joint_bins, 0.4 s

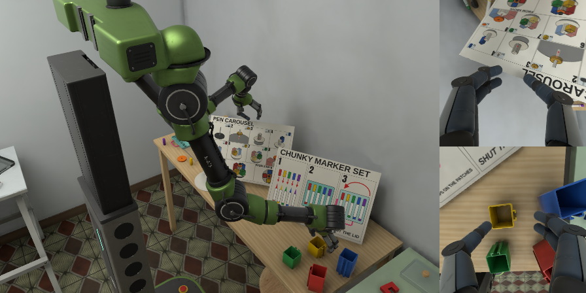R joints 30 12 67 41 -90 48, 526 -373 95, 28 0 -96, 2 -100 1, 71, tips 0 -45 145, 12 43 146, -12 43 146. L joints -1 24 88 -23 -112 -51, 660 230 310, 44 -14 -89, -56 73 -39, 35, tips 0 27 145, 12 -26 146, -12 -26 146. Torso joints 790. Base. Camera -283 -963 1169, 44 70 -56, 83 -55 -3

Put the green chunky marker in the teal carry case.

152 113 165 125 136 215 149 128 128 128 128 128 128 128 128 128 128 128 127 128 128 128 72 128 128 128 128 128 128 128 128 128 128 128 128 128
